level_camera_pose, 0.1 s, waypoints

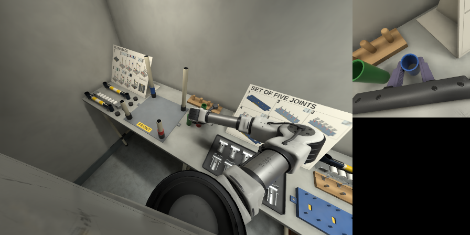R 235 586 484, 62 65 44, 58 0 -82, 33. Base. Camera 622, 0 77 64, 100 0 0
R559647371562565544558500418033 B500500500

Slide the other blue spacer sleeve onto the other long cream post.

R557625372562565544558499419023
